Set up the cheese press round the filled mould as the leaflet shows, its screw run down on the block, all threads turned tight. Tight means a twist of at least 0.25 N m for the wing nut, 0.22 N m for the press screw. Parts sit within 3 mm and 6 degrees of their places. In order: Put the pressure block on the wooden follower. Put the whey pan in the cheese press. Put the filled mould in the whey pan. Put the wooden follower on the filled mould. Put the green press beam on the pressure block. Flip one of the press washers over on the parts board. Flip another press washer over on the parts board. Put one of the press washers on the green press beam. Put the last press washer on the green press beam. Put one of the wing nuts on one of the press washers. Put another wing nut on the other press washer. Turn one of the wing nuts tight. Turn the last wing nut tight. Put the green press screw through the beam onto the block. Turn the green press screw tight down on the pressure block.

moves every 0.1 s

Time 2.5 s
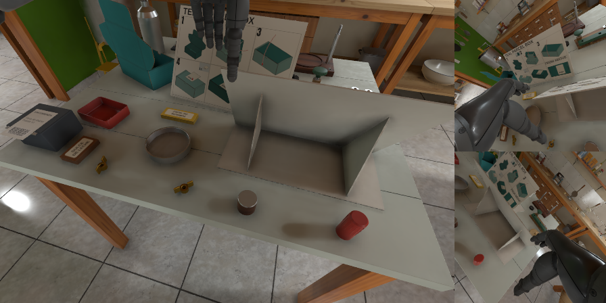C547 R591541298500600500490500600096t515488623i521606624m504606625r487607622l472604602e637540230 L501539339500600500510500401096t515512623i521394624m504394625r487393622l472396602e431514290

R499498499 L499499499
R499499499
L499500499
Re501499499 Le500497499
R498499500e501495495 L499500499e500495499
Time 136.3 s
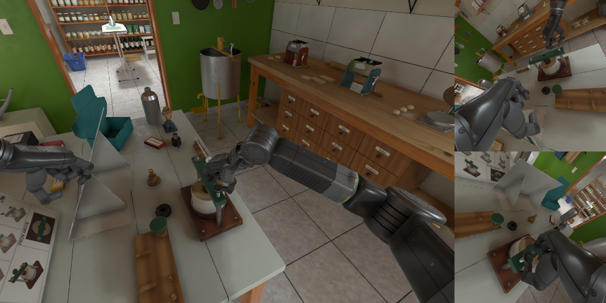C538 R494618356500600500417500555010t518529607i518564607m506544565r490542557l478542552e584587310 L415589327501600500444500417018t517476606i517430608m506456574r490460566l478461559e364547240

R501505499
R501505499
R501505499
R501505499e501499500
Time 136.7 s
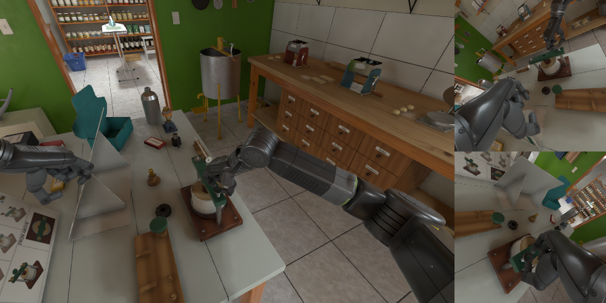C538 R494620356500600500417500555010t518529607i518564607m506544565r490542557l478542552e584589309 L415589327501600500444500417018t517476606i517430608m506456574r490460566l478461559e364547240

R501504499
R501502500
R501502500
R501501499
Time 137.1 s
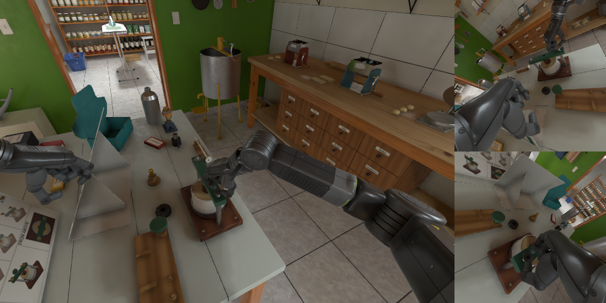C538 R494622356500600500417500555010t518529607i518564607m506544565r490542557l478542552e584588309 L415589327501600500444500417018t517476606i517430608m506456574r490460566l478461559e364547240

R501501499
hold
R501501499t499503498
R501502499
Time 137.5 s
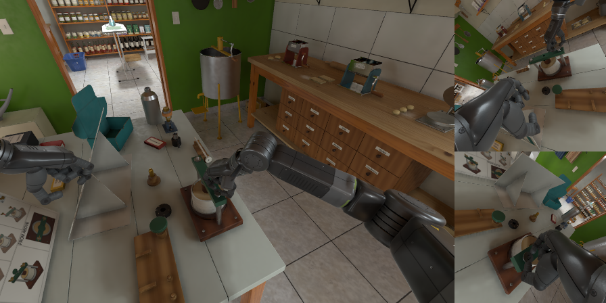C538 R494623356500600500417500555010t518529607i518564607m506544565r490542557l478542552e584589309 L415589327501600500444500417018t517476606i517430608m506456574r490460566l478461559e364547240

hold
hold
hold
R501499499
R501500499
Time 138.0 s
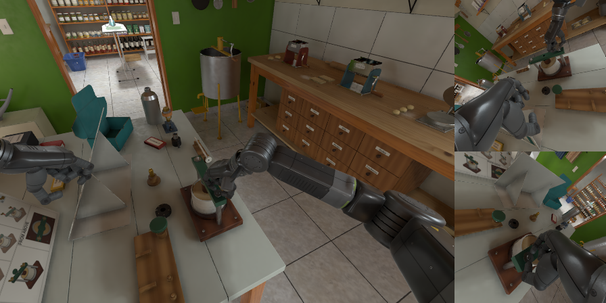C538 R494623356500600500417500555010t517529607i518564607m506544565r490542557l478542552e584589309 L415589327501600500444500417018t517476606i517430608m506456574r490460566l478461559e364547240

R501501499
R501502499
R501502499
R501501499
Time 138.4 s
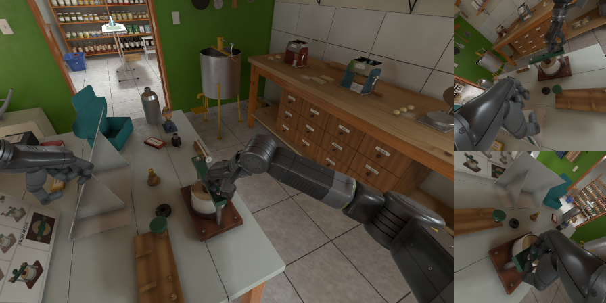C538 R494624356500600500417500555010t517529607i518564607m506544565r490542557l478542552e584590308 L415589327501600500444500417018t517476606i517430608m506456574r490460566l478461559e364547240

R501501499
hold
hold
hold
Rt500502499i501497499
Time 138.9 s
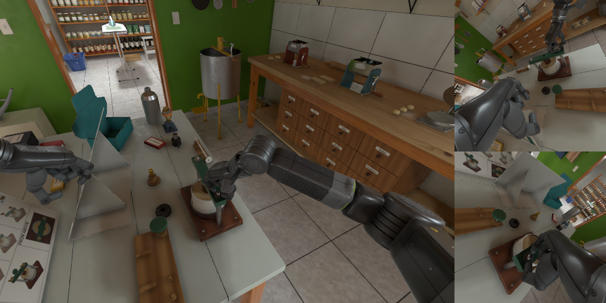C538 R494625356500600500417500555010t517529607i518564607m506544565r490542557l478542552e584590308 L415589327501600500444500417018t517476606i517430608m506456574r490460566l478461559e364547240

Rt500501500i500499500
Rt500499500i500501500
Rt500498500i500502500
Rt500497500i500503500
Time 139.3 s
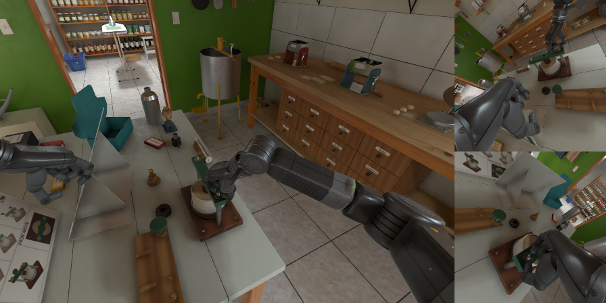C538 R494625356500600500417500555012t517527607i518565608m506544565r490542557l478542552e584590308 L415589327501600500444500417018t517476606i517430608m506456574r490460566l478461559e364547240

Rt500496500i499505500m500499504r500498503l501498502
Rm500500506r500497504l500499503
Rm500500506r500499506l501497504
Rm500500505r500500505l500499505
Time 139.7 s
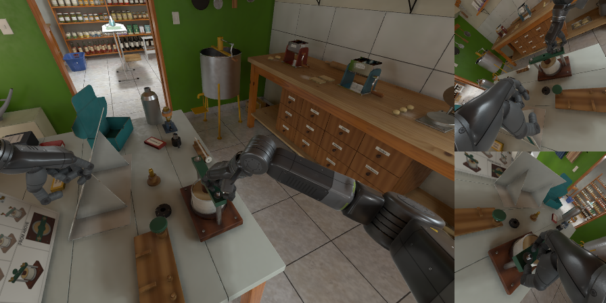C538 R494625356500600500417500555018t517524607i517570608m506544571r490540562l479539556e584590308 L415589327501600500444500417018t517476606i517430608m506456574r490460566l478461559e364547240

Rm500500504
Rr500500502
Rr500500502l500500502
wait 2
R501494499
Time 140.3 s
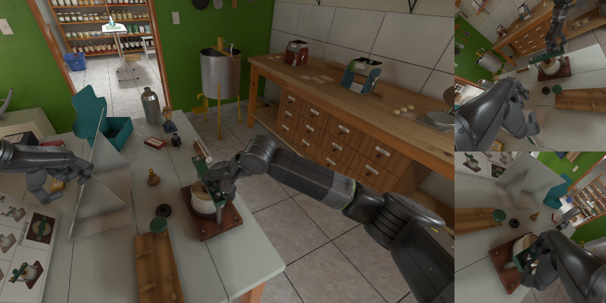C538 R494625356500600500417500555018t517524607i517570608m506544574r490540566l478539560e584590308 L415589327501600500444500417018t517476606i517430608m506456574r490460566l478461559e364547240

R501485499
R507475498499500500500
R515468497
R531467494500500500500
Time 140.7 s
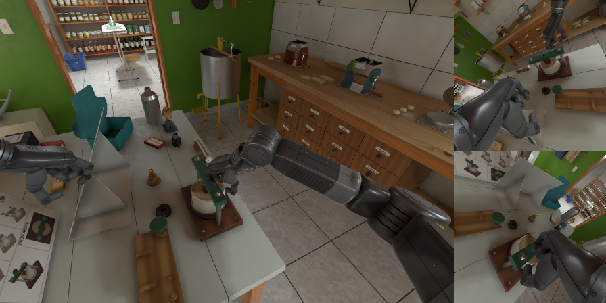C538 R497617355500600500417500555018t517524607i517570608m506544574r490540566l478539560e586586309 L415589327501600500444501417018t517476606i517430608m506456574r490460566l478461559e364547240

R547469491
R559473489
R561477488
R562480487
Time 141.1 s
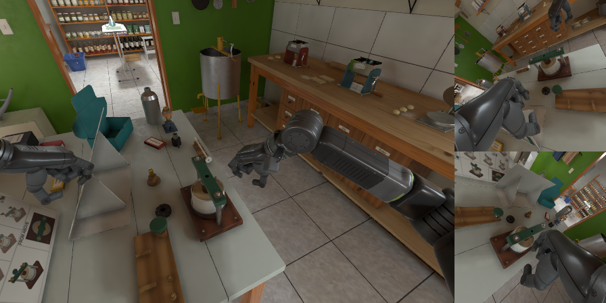C538 R517606352500600501417499555018t517524607i517570608m506544574r490540566l478539560e603581302 L415589327501600500444501417018t517476606i517430608m506456574r490460566l478461559e364547240

R562481488
R562480488
R562480488e539479462
R561480488
